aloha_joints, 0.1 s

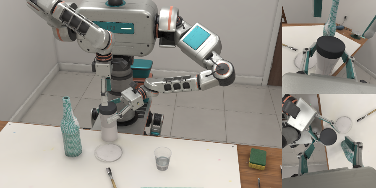R joints 133 -2 -120 92 -70 76 135, 474 42 230, 0 0 -100, 99 12 0, 115. L joints 72 49 -110 135 133 52 82, 481 31 134, 66 -72 -23, -74 -68 0, 87. Torso joints 247. Camera 1717 409 1030, -84 -14 -52, -17 99 -1
[1.251, 0.848, -1.919, 2.352, 2.329, 0.913, 1.436, 0.61, 2.316, -0.029, -2.090, 1.605, -1.217, 1.333, 2.356, 0.80, 0.247]

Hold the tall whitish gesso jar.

[1.246, 0.847, -1.919, 2.348, 2.324, 0.913, 1.438, 0.61, 2.313, -0.030, -2.092, 1.606, -1.218, 1.329, 2.359, 0.80, 0.247]
